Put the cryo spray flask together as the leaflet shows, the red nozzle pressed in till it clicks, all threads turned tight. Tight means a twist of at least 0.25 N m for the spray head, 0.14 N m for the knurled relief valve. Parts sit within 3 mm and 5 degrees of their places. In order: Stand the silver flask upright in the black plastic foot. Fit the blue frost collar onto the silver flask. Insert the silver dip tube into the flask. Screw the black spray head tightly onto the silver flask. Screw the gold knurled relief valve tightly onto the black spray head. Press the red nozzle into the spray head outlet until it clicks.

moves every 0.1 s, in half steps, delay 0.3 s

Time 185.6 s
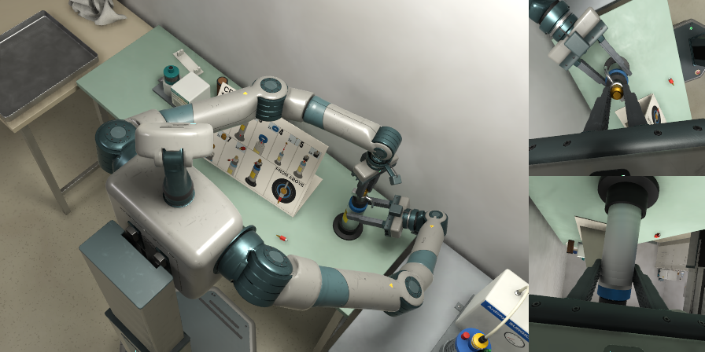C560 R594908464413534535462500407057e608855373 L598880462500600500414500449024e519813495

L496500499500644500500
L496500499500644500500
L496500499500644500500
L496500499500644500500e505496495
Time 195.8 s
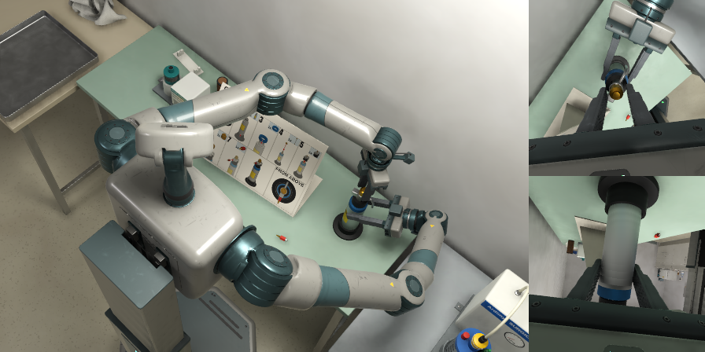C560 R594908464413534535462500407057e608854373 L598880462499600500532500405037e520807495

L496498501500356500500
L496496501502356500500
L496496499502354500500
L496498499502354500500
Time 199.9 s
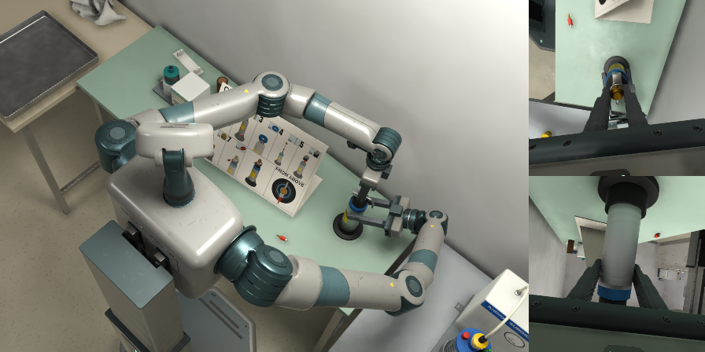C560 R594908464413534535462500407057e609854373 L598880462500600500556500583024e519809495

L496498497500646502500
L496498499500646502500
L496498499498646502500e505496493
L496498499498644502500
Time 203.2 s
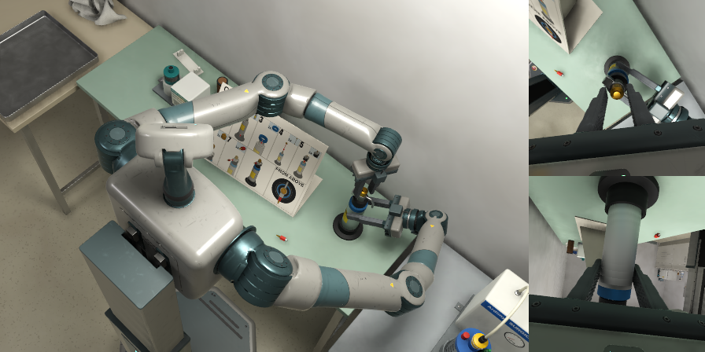C560 R594908464413534535462500407057e609854373 L598880462500600500592500540037e520808495

L496498499502354500500
L496498499500356500500e505504493
L496498499500356500500
L496498499500356498500
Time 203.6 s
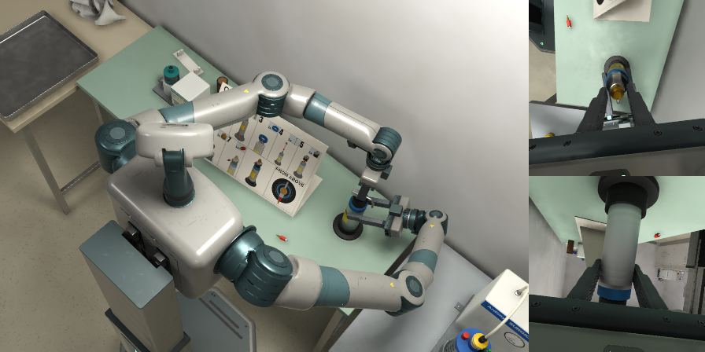C560 R594908464413534535462500407057e609854373 L598880462500600500531500595037e520809495

L496498499500354498500
L496498499500354500500
L496498501500354500500e503506494
L496498499500380500500
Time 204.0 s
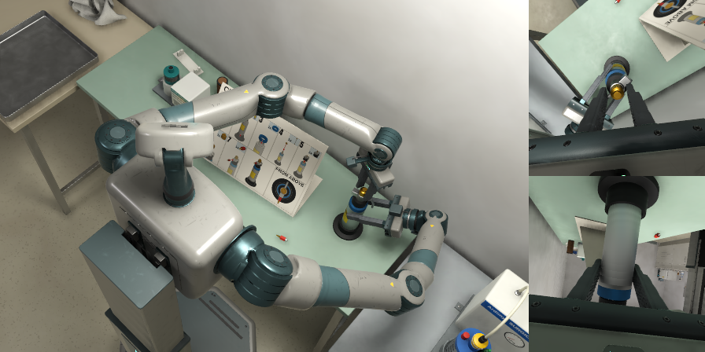C560 R594908464413534535462500407057e608854373 L598880462499600500450500587037e520810495

L496498499500424500500
hold
hold
hold
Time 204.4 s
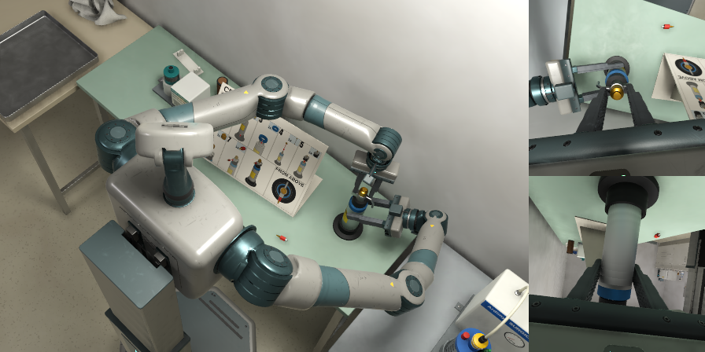C560 R594908464413534535462500407057e609854373 L598880462499600500402499518037e519811495

hold
L498498500500500500473
hold
hold
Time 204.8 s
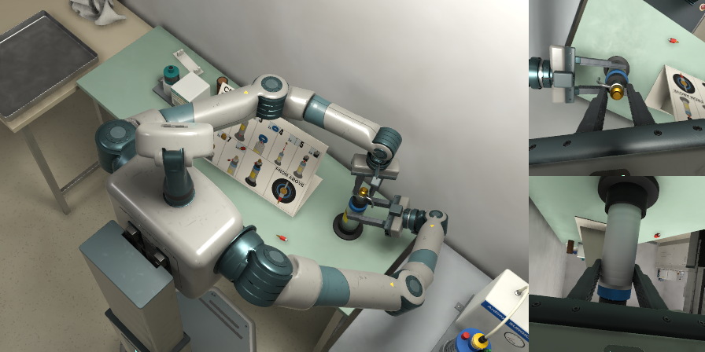C560 R594908464413534535462500407057e609854373 L598880462499600500400499508037e519811495

L496498499
L496498499500508498500
L496498499500548498500
L496498499500592500500
L496498499500624500500
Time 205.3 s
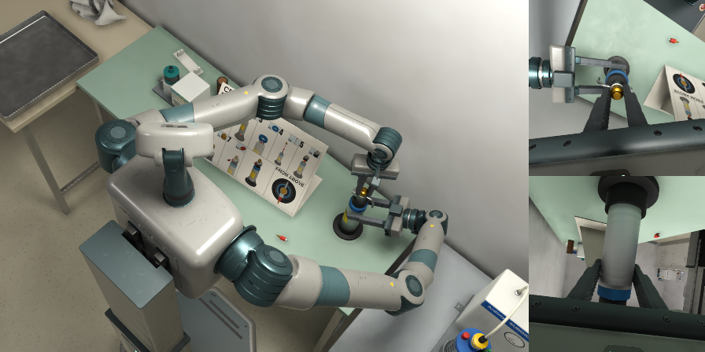C560 R594908464413534535463500407057e609854373 L598880462499600500400499508024e520811494

L498498500500638500500e505494493
L498498500500644500500
L498498500500644500500
L496498499498646500500e503494496
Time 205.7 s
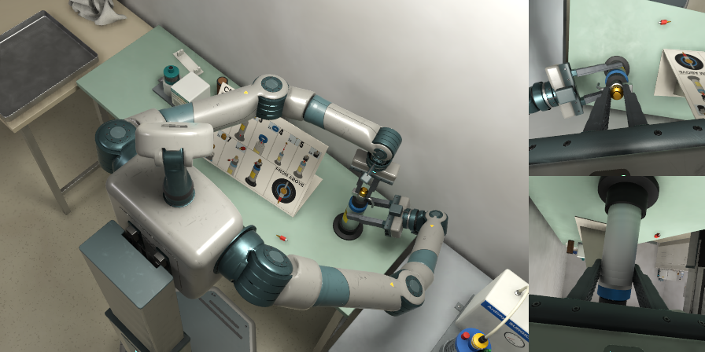C560 R594908464413534535462500407057e609854373 L598880462499600500412499548024e519811495

L496498499498646500500
L496498499498646500500
L496498497498644500500e505494495
L496498497498644500500
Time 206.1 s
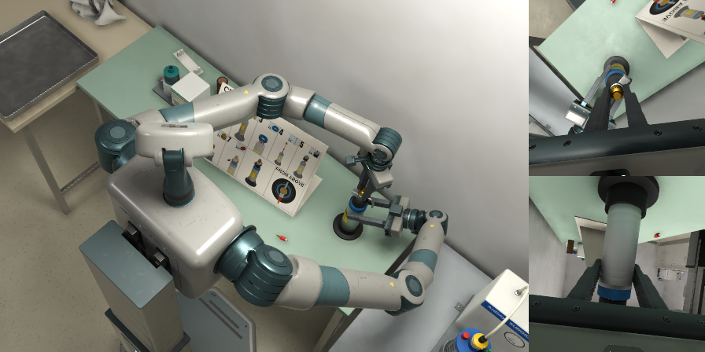C560 R594908464413534535463500407057e608854373 L598880462499600500486500599024e519810495

L496498497498646500500
L496498497498646500500
L496498499498646500500e505500495
L496498499500646502500
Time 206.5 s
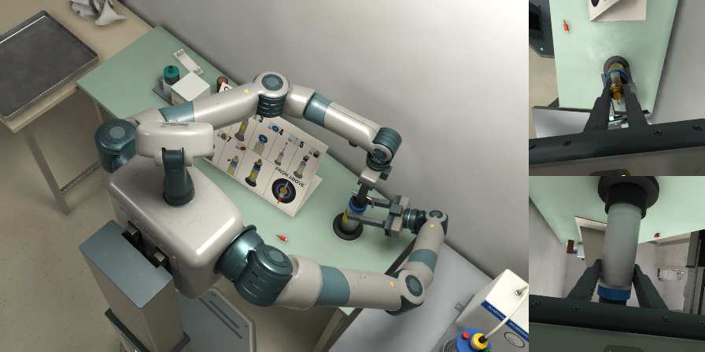C560 R594908464413534535462500407057e608854373 L598880462500600500556500583024e520809495

L496498499500646502500
L496498499500646502500e503496492
L496498499500644502500
L496498499500644502500
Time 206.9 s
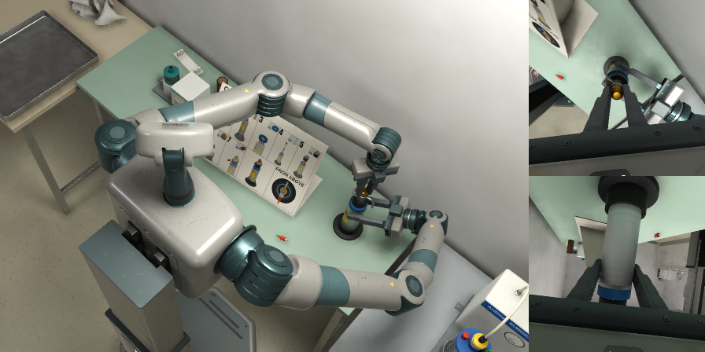C560 R594908464413534535462500407057e608854373 L598881462500600500599500514024e519808495

L496498499500644502500e505496491
L496498499500646500500
L496498499500638500500
L496498499500600500500
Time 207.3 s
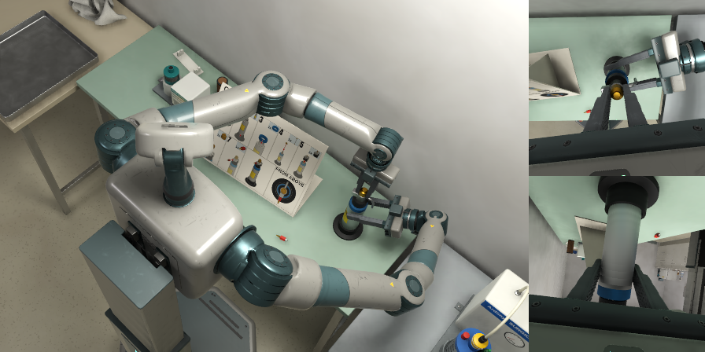C560 R594908464413534535462500407057e608854373 L598881462500600500577500436024e520808495

L496498499500556500500
hold
hold
hold
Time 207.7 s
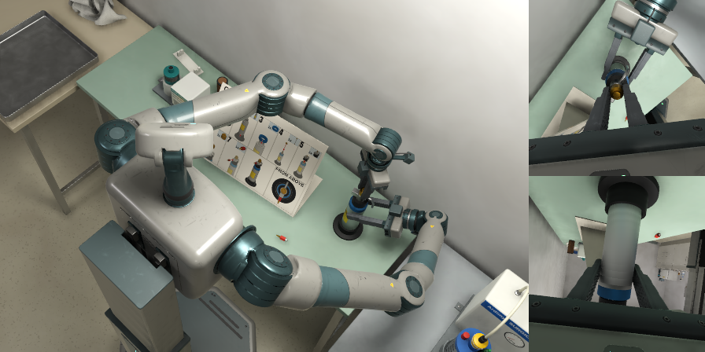C560 R594908464413534536462500408057e609854373 L598881462500600501512501401024e520807495

hold
R498498498500498498527 L496498499500502500516
hold
hold
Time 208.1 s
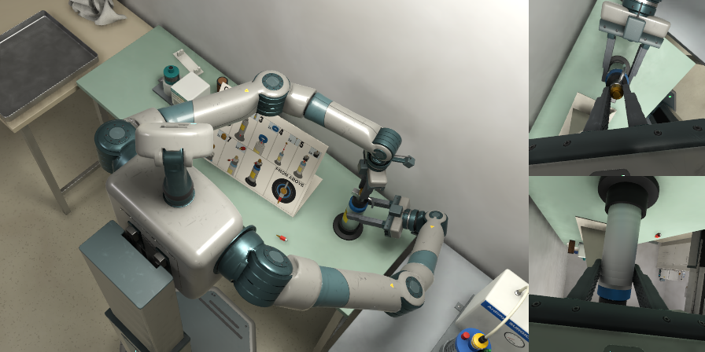C560 R594908464413534536461500408057e609854372 L598881462500600501502501400024e520807495

R494498499
R494490499500496500500 L496488499
R494474499500492500500 L496472499
R494454497500486500500 L488446498500502500500
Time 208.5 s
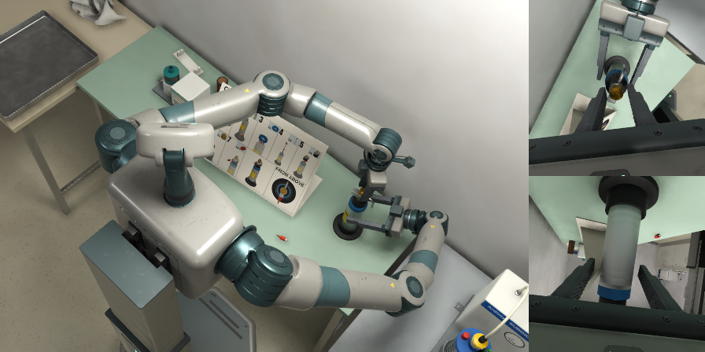C560 R594908464413534536462500408084e609854373 L598881462499600501502501400040e520807495

R495434495498480500500 L472418496500504500500e491450519
R495426495498478500500 L443422492498508500500
R495432495500480500500 L407452485498514500500
R494450497500486500500 L385506482500518500500
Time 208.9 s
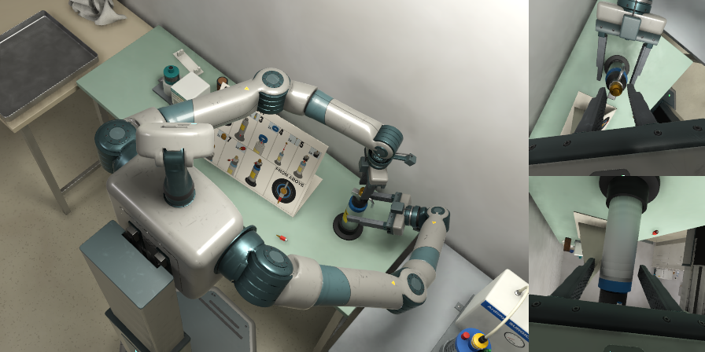C560 R594903463411534530468500405084e610851375 L597874461499600501501501400040e519803496

R494470499 L383554481500522500500
R496486499500496500500 L391588482500522502490
L402606482498522502500e462564541
L408614483498522502500
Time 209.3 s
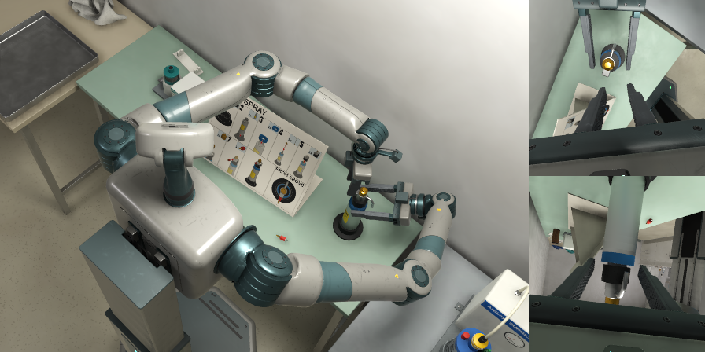C560 R594894463409534522477500403084e612847378 L581871459501600501491501400040e511801508

L409614483498522502500
L409614485500522502500
L409614485500520500500
L409614483500520500500
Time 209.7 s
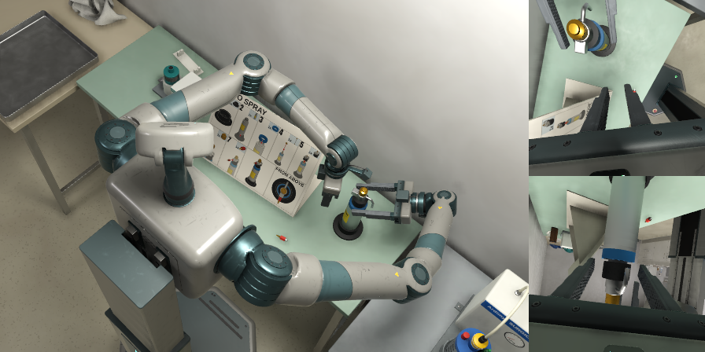C560 R594893463408534521478500402084e611846379 L566889456500600500479500402030e505812515

L409614483500520500500
L411614483500522500500
L413612486500522500500
L423598487498518500500
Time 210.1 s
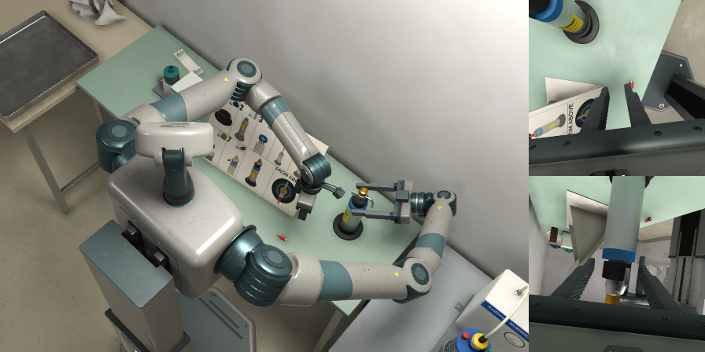C560 R594893463408534521478500402084e611846379 L553906454500600501469501405030e500821517

L439574489498514500500
L459548492
L476524497500506500500
L490508499
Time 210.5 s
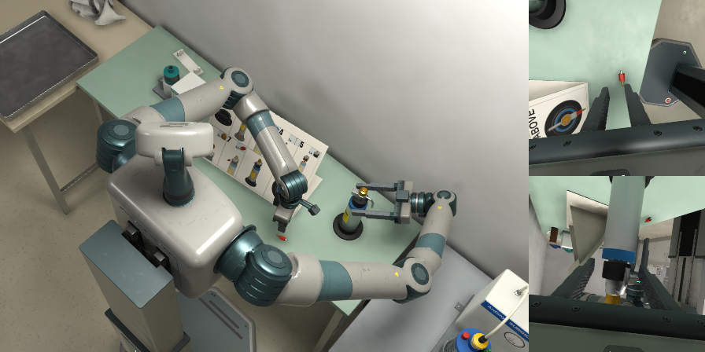C560 R594893463408534521478500402084e611846379 L539926452500600500457500410030e492835519

hold
hold
hold
hold
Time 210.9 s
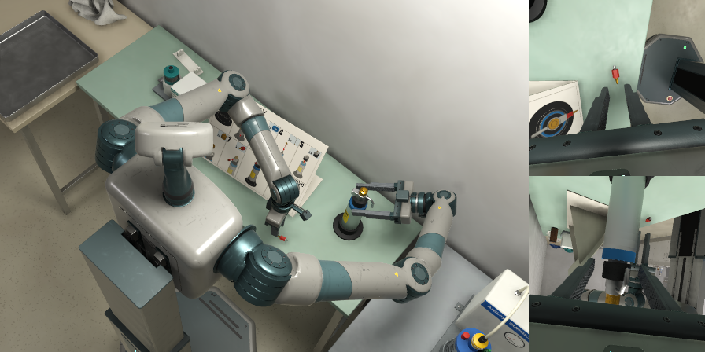C560 R594893463408534521478500402084e611846379 L536929451500600500455500411030e491837519

R494496499 L498498500
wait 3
R496498501500504500500 L498510500
R496500501500506500460 L498524500500498500500
R496500501500506500460 L496544497
R496498499500504500461 L496556497
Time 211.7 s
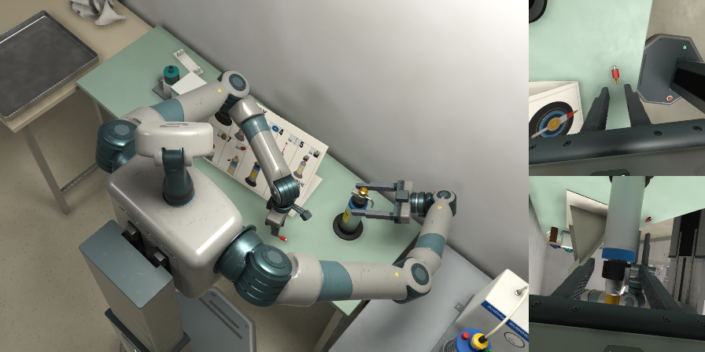C560 R593893463408534521478500402084e611846379 L536929451500600500455500411030e491837519

L496554497
L498540500500500500500
L496524499
hold
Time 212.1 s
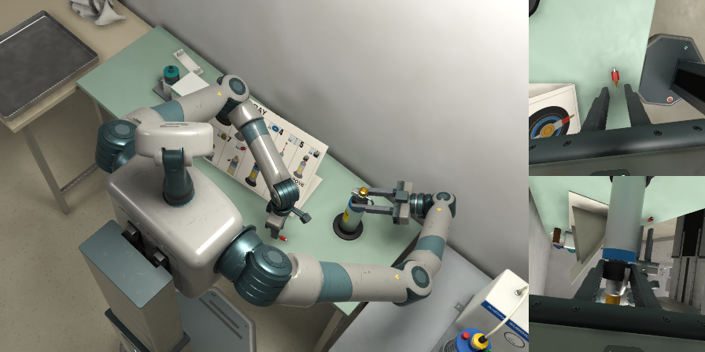C560 R593893463409534523475500403046e612847377 L536935451500600500455500411030e491841517

hold
hold
L498498500500500500470
hold
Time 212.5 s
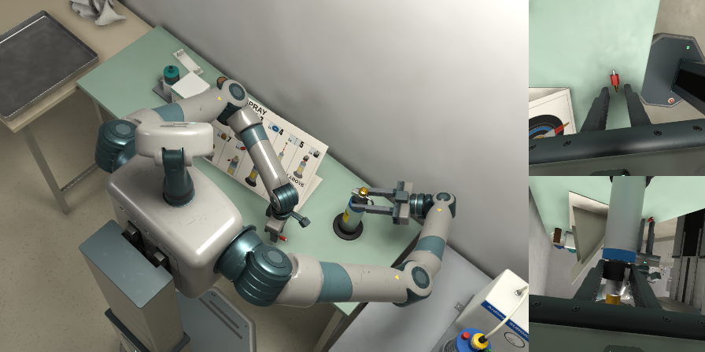C560 R593893463409534524475500403046e612847377 L536941451500600500455500411030e490844516

hold
hold
hold
hold
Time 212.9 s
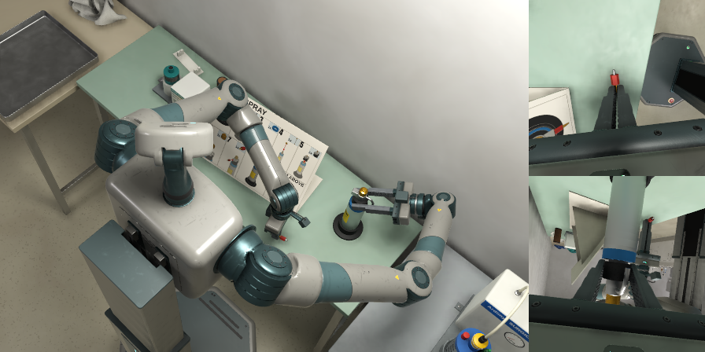C560 R593893463409534524475500403046e612847377 L536941451499600500455500411004e490844516

L498484500
L498466500
L507434505502500498500
L519410511507500495500
L543398522513502492500
L566398534522502489500
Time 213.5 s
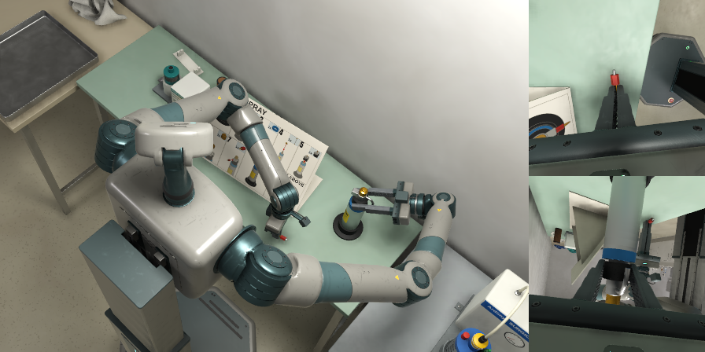C560 R593893463409534524475500403046e612847377 L536939451500600500455500411003e491843516

L581402542526504488500
L586404547528504486500
L588404547529504484500
L590404547529502482500
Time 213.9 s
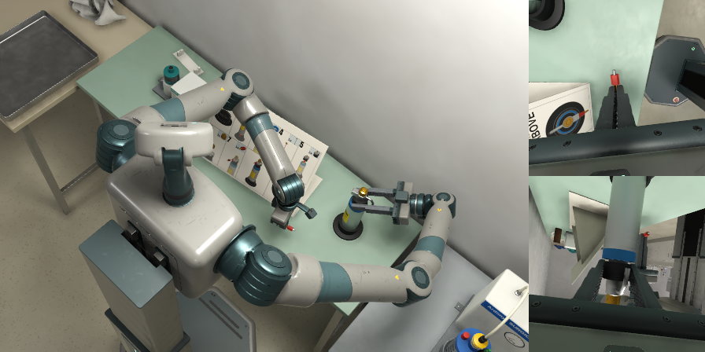C560 R593893463409534524475500403046e612847377 L544922455505600508455509411003e498829517

L590402549531502482500
L588402547531502484500
L587404545528504486500
L581410542526504486500
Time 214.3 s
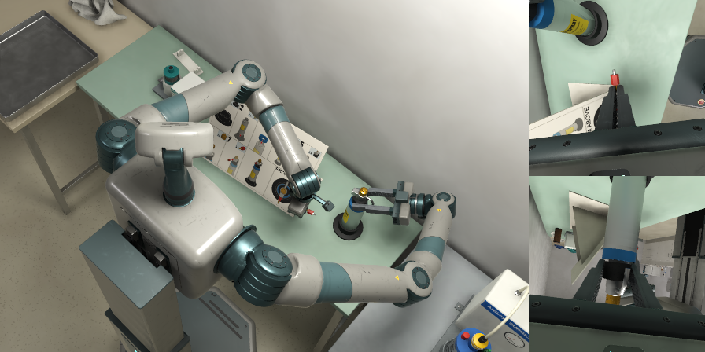C560 R593893463409534524475500403046e612847377 L560906463514596524455527415003e505815513

L566426534522502487500
L545446527516502490500
L524468514
L509484507505500497500
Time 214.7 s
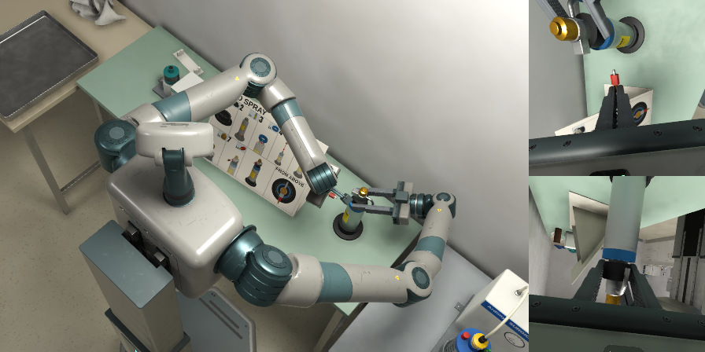C560 R593893463409534524475500403046e612847377 L573893470521591537456542421003e510806509

hold
hold
hold
hold
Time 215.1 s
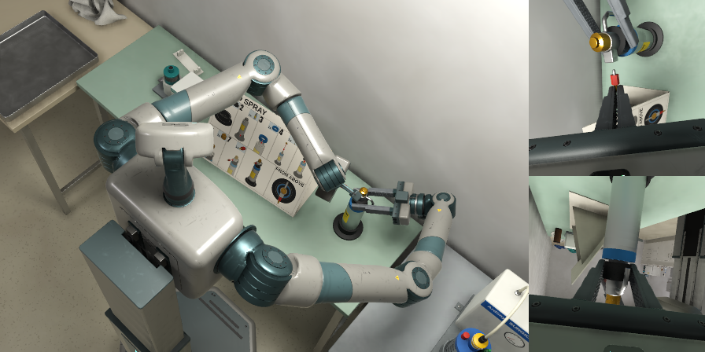C560 R593893463409534524475500403046e612847376 L579886473525587543457550424003e512801507

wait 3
L498500498
L503502496
L507502495498498498500
L509500495
L509498495
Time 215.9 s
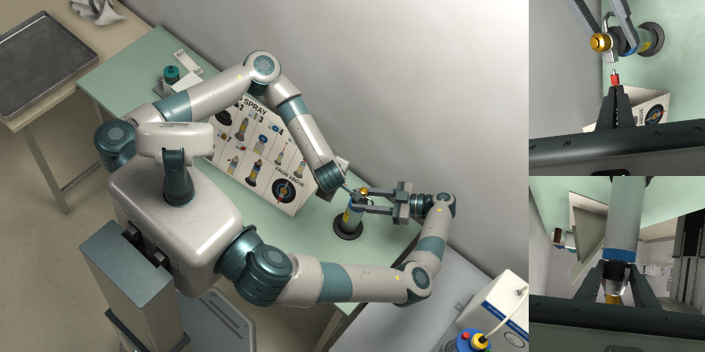C560 R593893463409534524475500403046e612847376 L579886473525587544458550425003e512801507

L507498493
L507498493
L507498493
R494498501 L507498495498500498500
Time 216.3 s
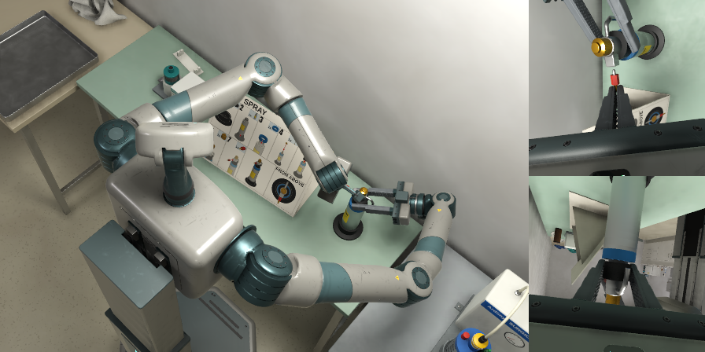C560 R593893463409534524475500403046e612847376 L581886472525587543459550424003e513802506

R492498503 L509498493499502496500
R489500505500500498500 L509498493
R487500506 L511498492
R485500506 L514498490499502496500
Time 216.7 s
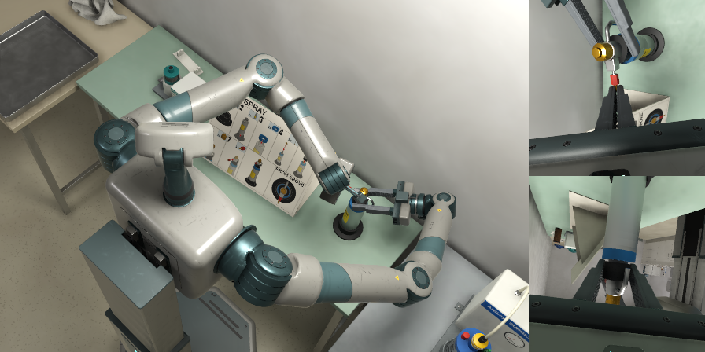C560 R593893463409534524475500403046e612847377 L582886471525587543459550424003e514802505

R483500508 L516498488497504495500
R479500509 L516496488
R476500511 L518496486495504493500
R474498512 L518496484
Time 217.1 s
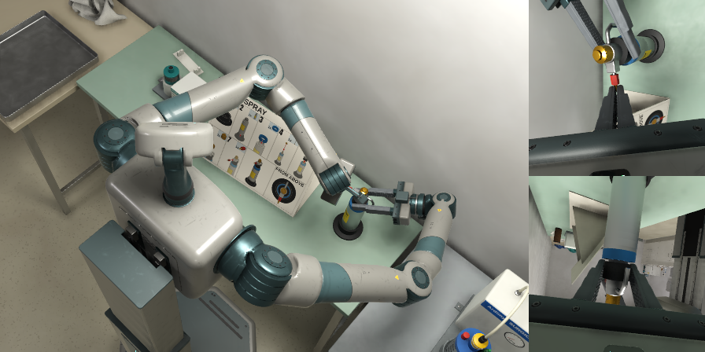C560 R594893463409534524475500403046e612847377 L583886471525587543459550424003e514803504

R472498512 L519496482495504491500
hold
hold
L518498484
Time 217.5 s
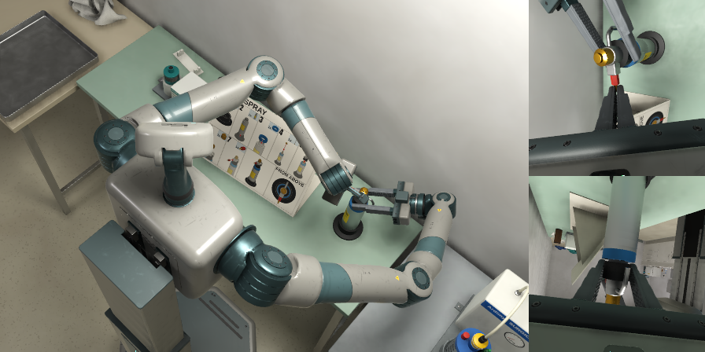C560 R594893463409534524474500403046e612847376 L584886471525587543459550424003e514803504

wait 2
R474498512 L512498488497506493500
R479498509 L508498489497504495500
R483498508 L503498492498504498500
R485498504 L499498496498502498500
R490498503 L494498497500502500500
R494498499 L490498501500500500500
R496498499
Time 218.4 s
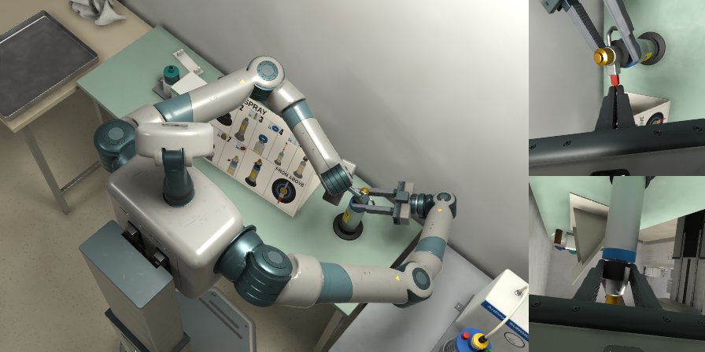C560 R594893463409535524474500403046e612847376 L585886471526587543459550424003e514803503

hold
hold
hold
R498498498502500502540 L494498501500500500525
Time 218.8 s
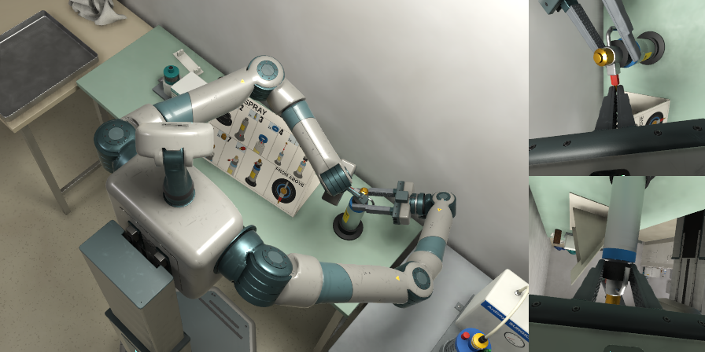C560 R593893463409535524475500403046e612847376 L584886471526587543459550424003e514803504

R498498498502500502540
R498498500500500502540
hold
hold
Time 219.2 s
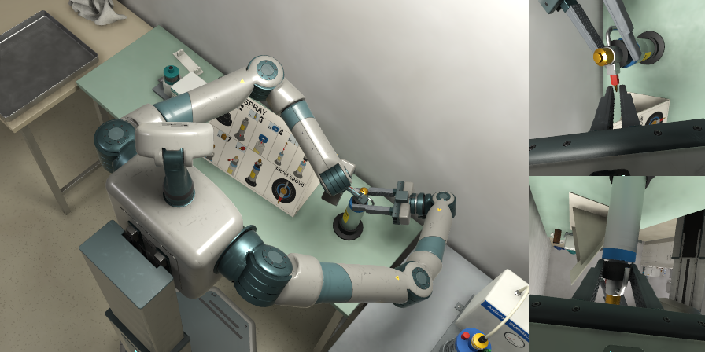C560 R594893463409535524475500403064e612847376 L584886471526587543459550424026e514803504

hold
R499492496 L496490499
R503480492 L496476499
R512458486 L496450499
R521432477 L496420499
